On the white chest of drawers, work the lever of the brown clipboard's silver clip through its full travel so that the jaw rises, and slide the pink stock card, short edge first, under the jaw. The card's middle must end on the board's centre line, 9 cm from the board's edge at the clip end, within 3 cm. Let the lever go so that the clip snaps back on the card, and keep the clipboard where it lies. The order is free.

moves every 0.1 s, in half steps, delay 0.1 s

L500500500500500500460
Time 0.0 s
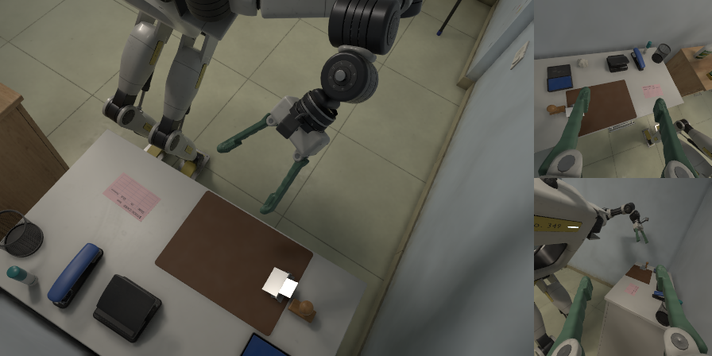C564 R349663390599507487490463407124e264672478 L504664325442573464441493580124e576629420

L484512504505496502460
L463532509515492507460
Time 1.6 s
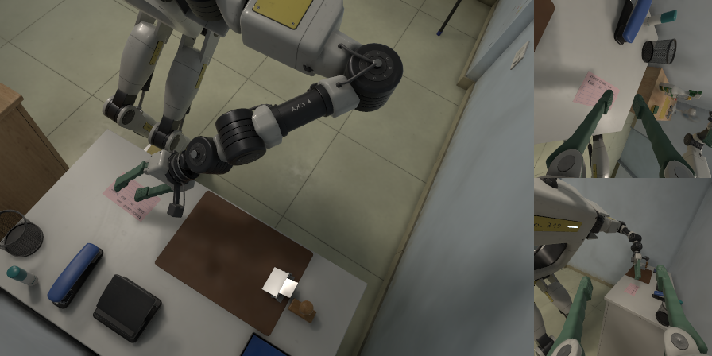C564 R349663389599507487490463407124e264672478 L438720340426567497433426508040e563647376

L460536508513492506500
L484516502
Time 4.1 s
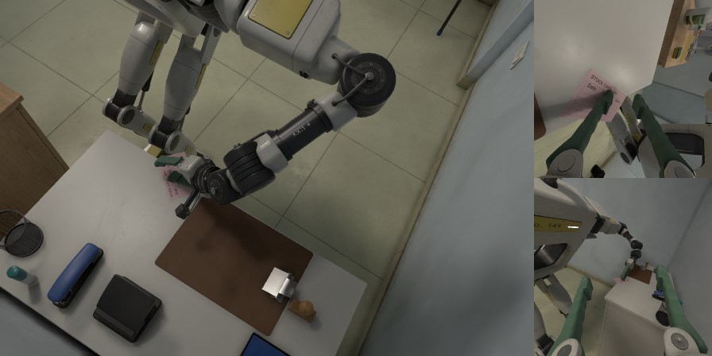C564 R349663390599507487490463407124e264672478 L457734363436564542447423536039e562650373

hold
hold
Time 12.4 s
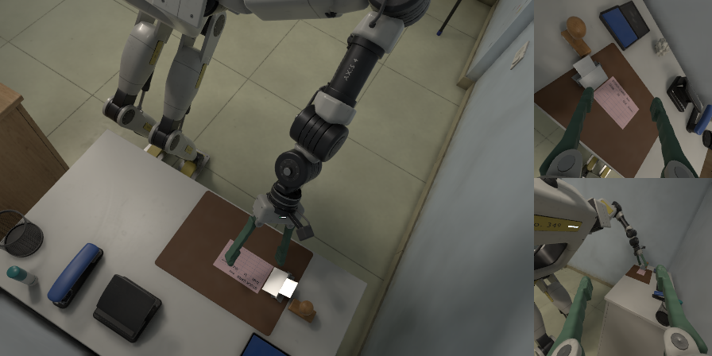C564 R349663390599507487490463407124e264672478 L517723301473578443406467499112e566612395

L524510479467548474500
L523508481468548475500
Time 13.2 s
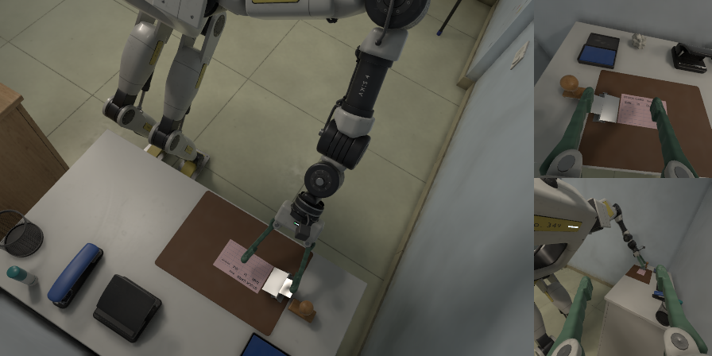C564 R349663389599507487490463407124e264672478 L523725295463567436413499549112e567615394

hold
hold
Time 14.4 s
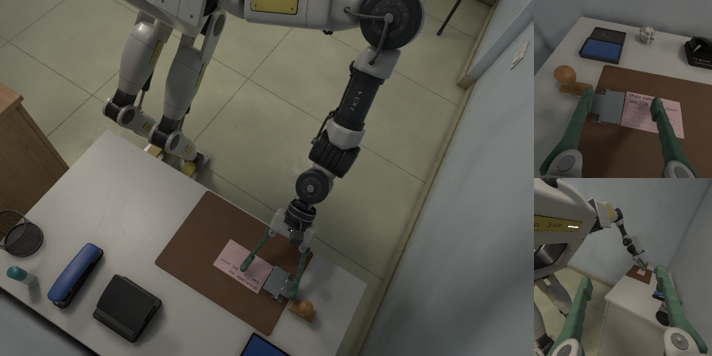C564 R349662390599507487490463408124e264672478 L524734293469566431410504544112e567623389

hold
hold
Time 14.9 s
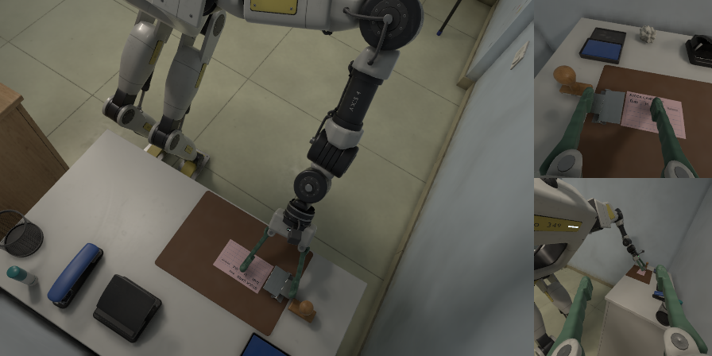C564 R349663390599507487490463408124e264672478 L524734293470565431410505544112e567623389

L505550502504502501500
L509550501505504502500
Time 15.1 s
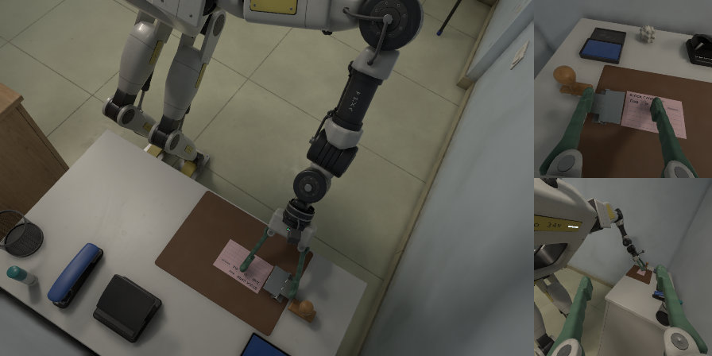C564 R348662390599507487490463408124e264672478 L524735293472565430411509544112e567624388

L511546502
L507548502511504507500
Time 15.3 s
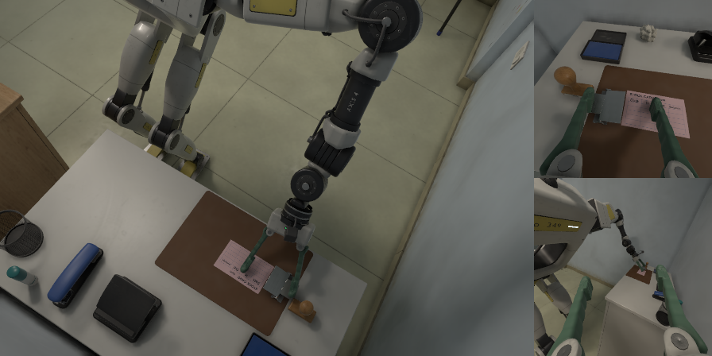C564 R349662391599507487490463408124e264672478 L525735292472564428411512544099e567624388

L501548504
hold
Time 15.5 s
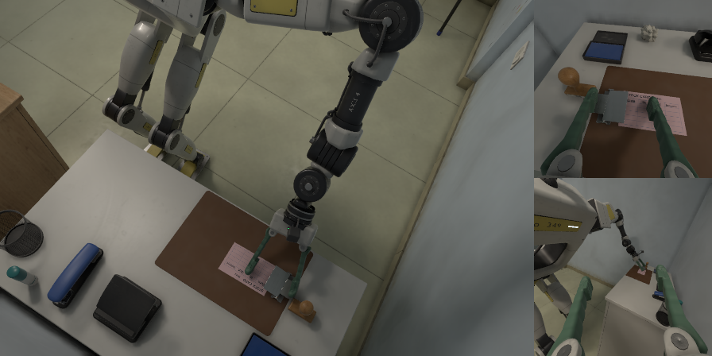C564 R349662391599507487490463408124e264672478 L526735292472564428411512545098e567624388

hold
L506548504511506507486
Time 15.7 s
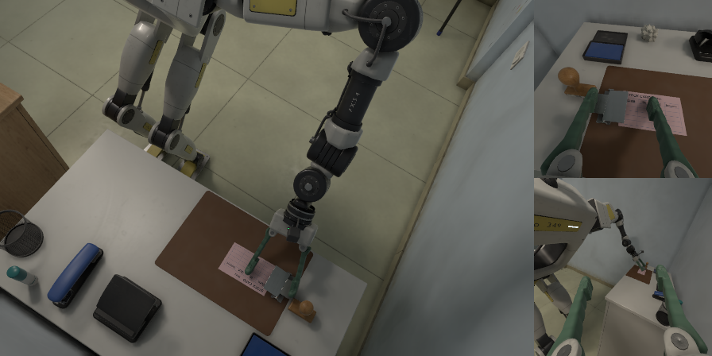C564 R348662391599507487490463408124e264672478 L526735292472564428411512545098e567624388

L508548504511510507500
L512548504512512504500
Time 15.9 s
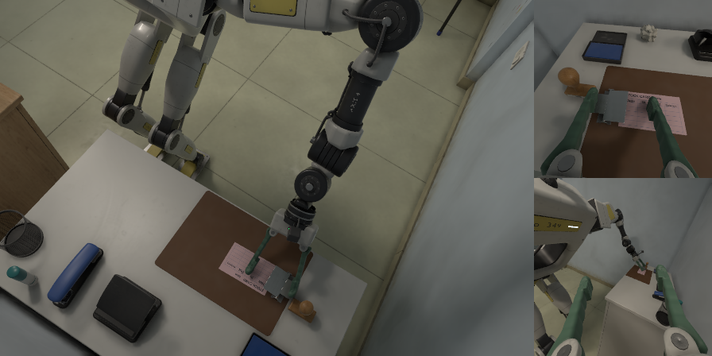C564 R348662391599507487490463408124e264672478 L526735292471564429412512547091e567624388

L508548506512510504500
hold
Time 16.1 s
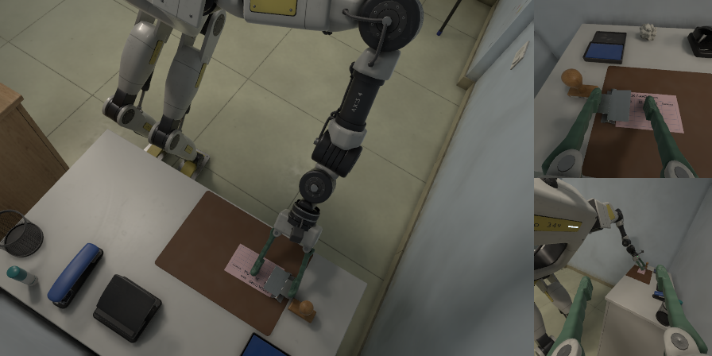C564 R349662391599507487490463408124e264672478 L527735292470564429414514549084e567624388

hold
L501550504511504507500
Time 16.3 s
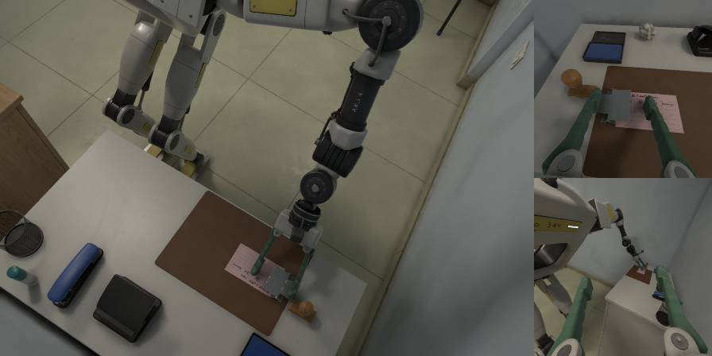C564 R348662391599507487490463408124e264672478 L527735292470564429414513549084e567624388

hold
L501550504513504506500
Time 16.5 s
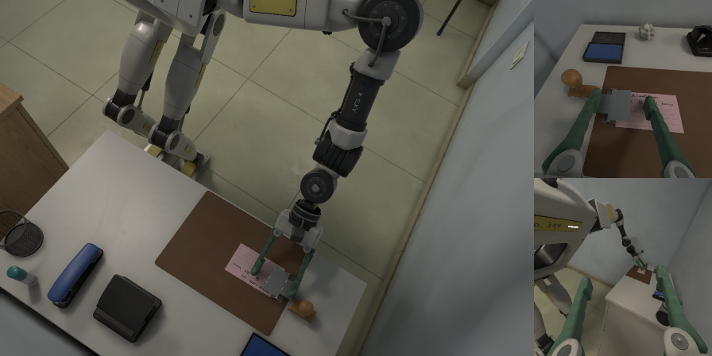C564 R348662391599507487490463408124e264672478 L527735292469564429414514549084e567624388

hold
hold
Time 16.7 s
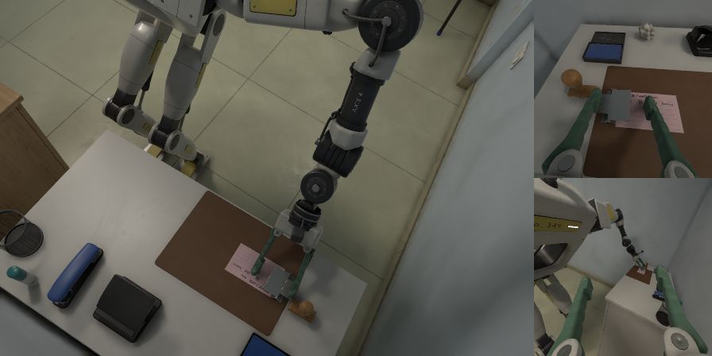C564 R348662391599507487490463408124e264672478 L527735293469564430414514550084e567624388

L499534504
L498520507
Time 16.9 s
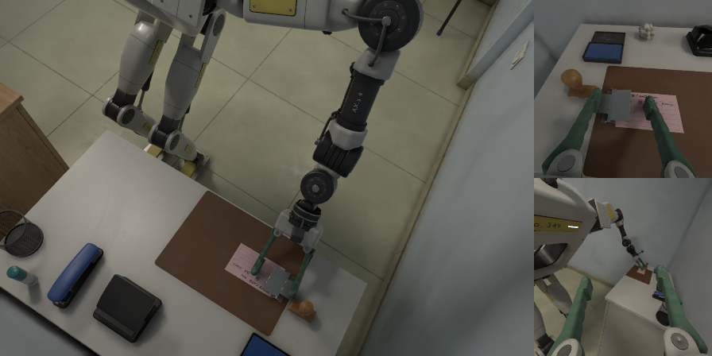C564 R349663390599507487490463408124e264672478 L527735293469565430414513550084e567623388

L496504508
L494490508
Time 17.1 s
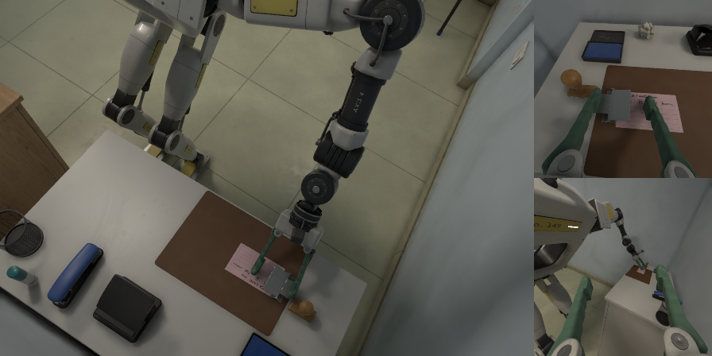C564 R349663389599507487490463407124e264672478 L527734293469566431415512551084e567621389

L494482508e504488516
L499480509e502484518
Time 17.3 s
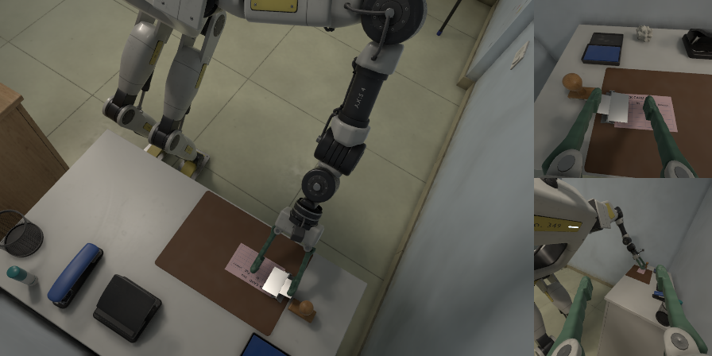C564 R349662390599507487490463408124e264672478 L526731293468566432415512551084e567620390

L505466507
L506458511
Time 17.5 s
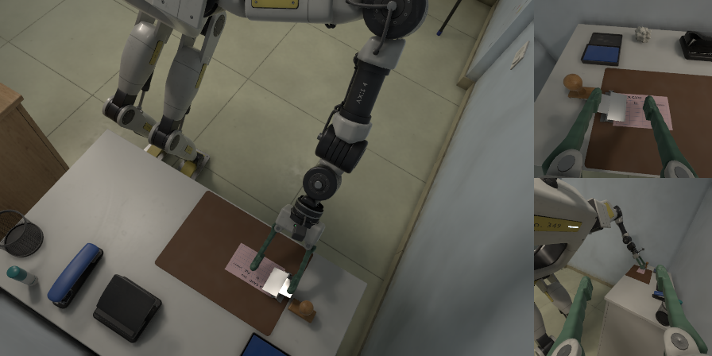C564 R349663389599507487490463407124e264672478 L527728294467567433415509551084e567617393

L501470508
L499490504
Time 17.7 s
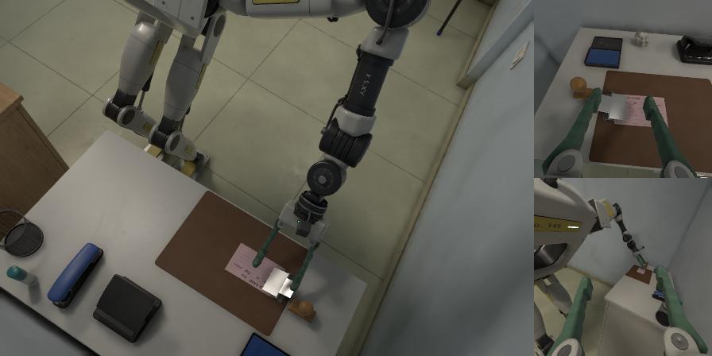C564 R349662390599507487490463408124e264672478 L527724296467567433415509551084e566614395

hold
hold
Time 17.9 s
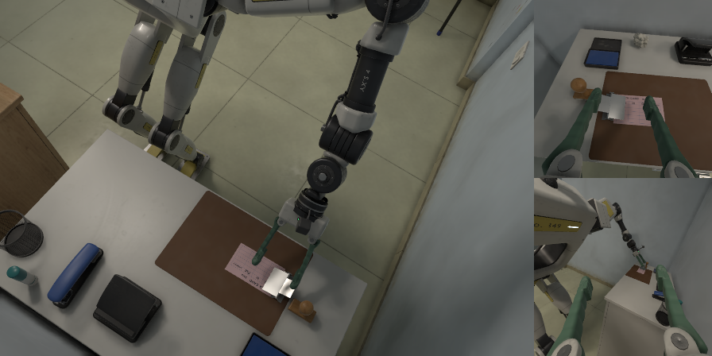C564 R349663389599507487490463407124e264672478 L527724296467567433415509552084e566613395

hold
hold
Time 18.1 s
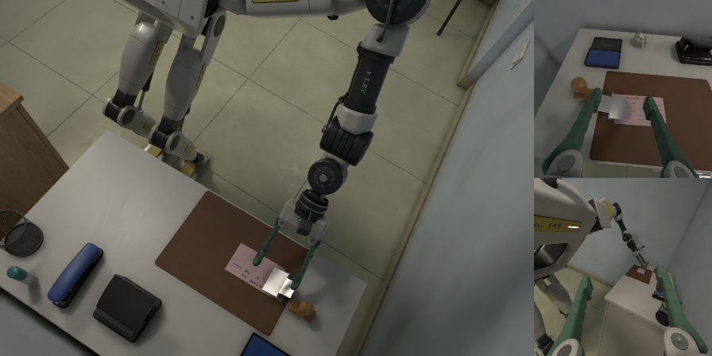C564 R349663389599507487490463407124e264672478 L527724295466567434415508552084e566614395

L499488515501500502540
L498474530501498504500
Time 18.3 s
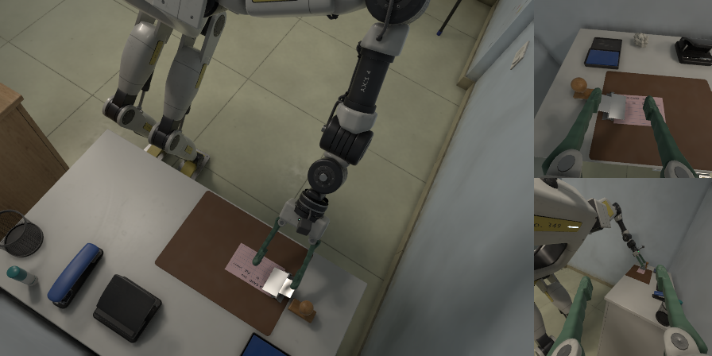C564 R349663390599507487490463407124e264672478 L527724296466567434415508552084e566614395

L497460546500498506500
L496452554500498506500
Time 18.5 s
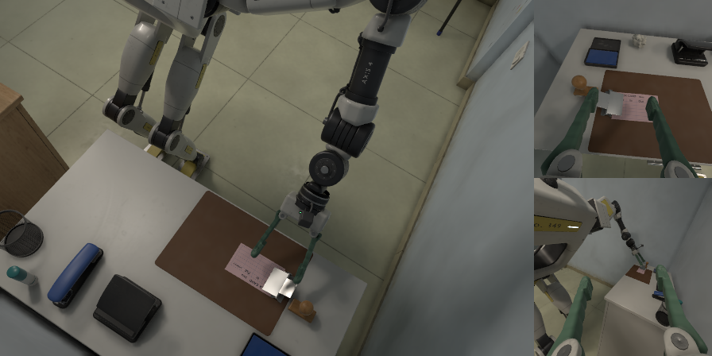C564 R349663389599507487490463407124e264672478 L527720300466566433414507551101e566610398

L496450559501498508500
L495454557501498508500
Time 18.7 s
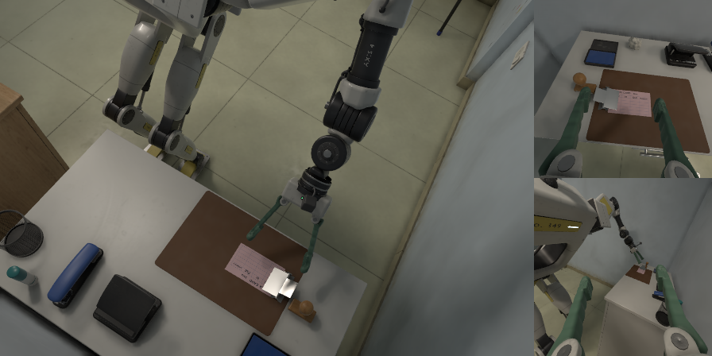C564 R349663390599507487490463408124e264672478 L527713308464565433413504550124e564602406

L496460548501500508500
L498470537
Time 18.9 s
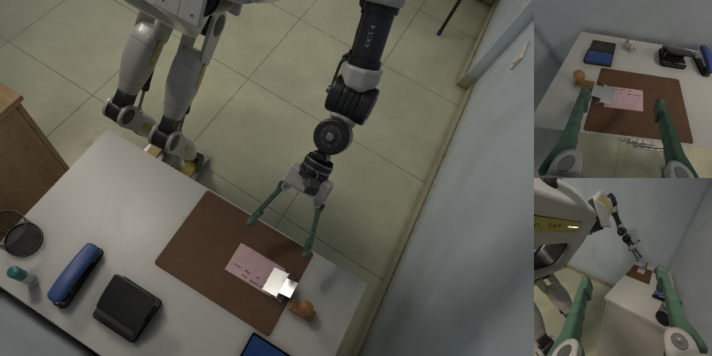C564 R349663390599507487490463407124e264672478 L526710313463565433413502549124e564599409

L499484520501500502500
hold
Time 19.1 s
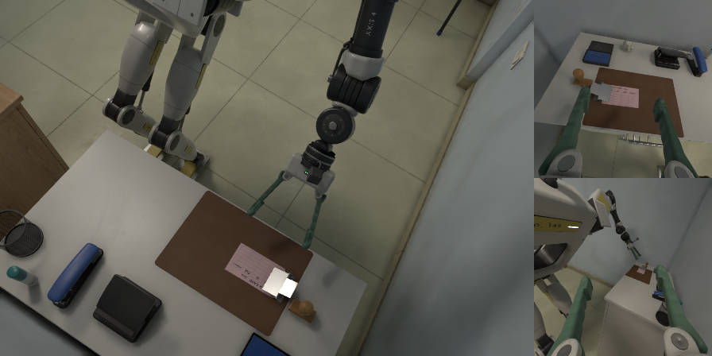C564 R349663390599507487490463408124e264672478 L526706316463564433413501549124e562595414

hold
L500502500
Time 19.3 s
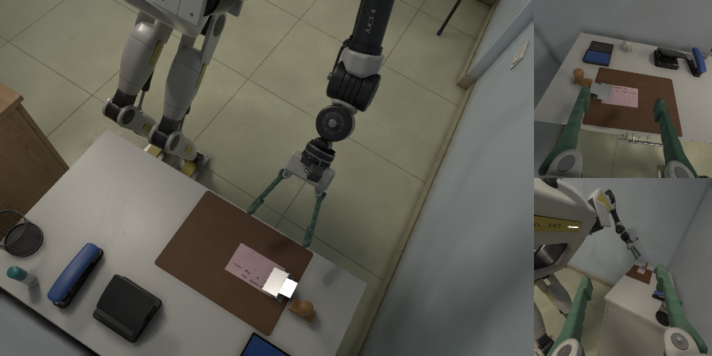C564 R349663390599507487490463407124e264672478 L526706316463564433413500549124e562595414

hold
hold
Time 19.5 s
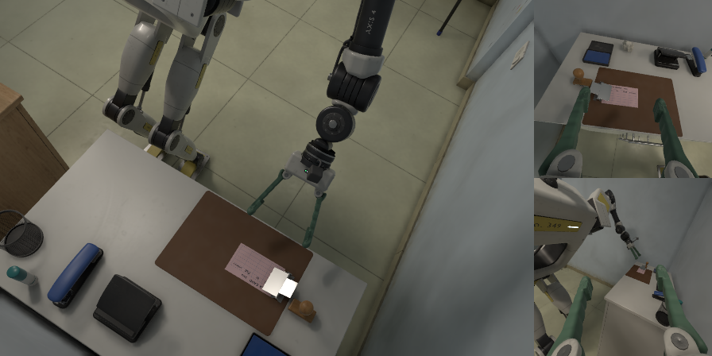C564 R349663389599507487490463407124e264672478 L526707316463564433413500549124e562595414

hold
hold
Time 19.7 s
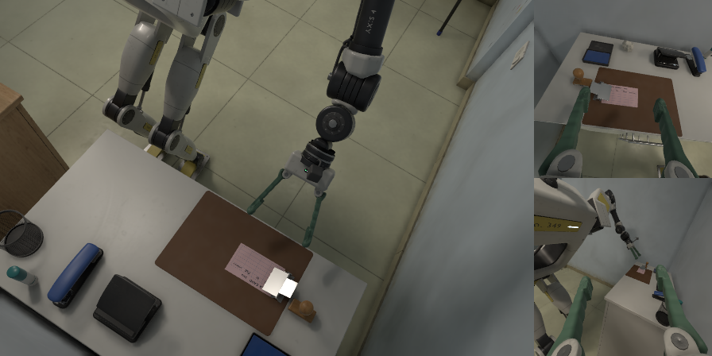C564 R349663390599507487490463407124e264672478 L526707316463564433413500549124e562595414

hold
hold
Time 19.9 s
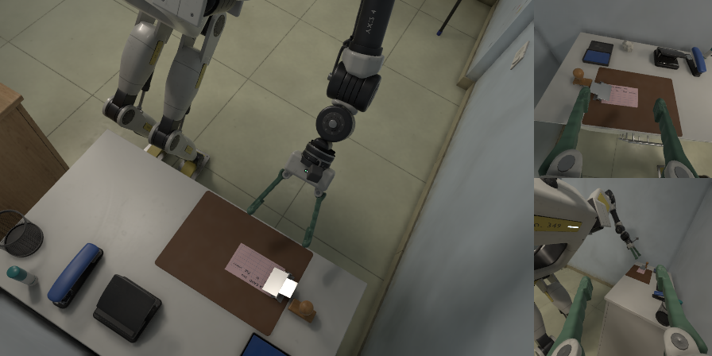C564 R349663389599507487490463407124e264672478 L526707316463564433413500549124e562595414

hold
hold
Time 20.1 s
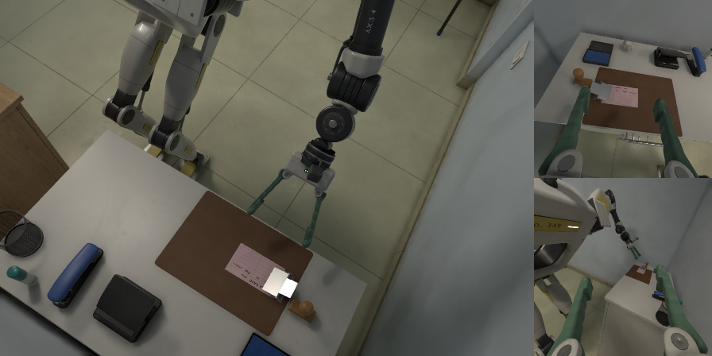C564 R349663389599507487490463407124e264672478 L526707316463564433413500549124e562595414

hold
hold
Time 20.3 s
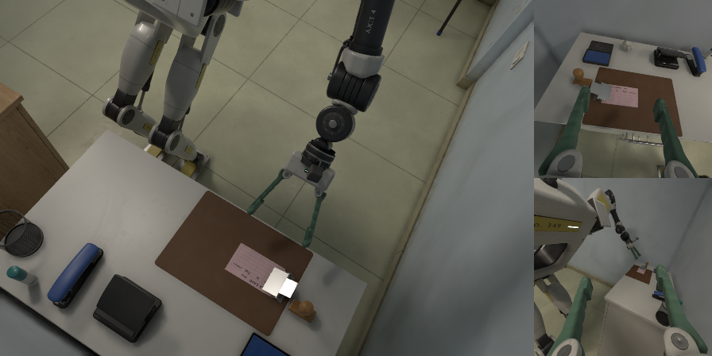C564 R349663389599507487490463407124e264672478 L526707316463564433413500549124e562595414

done
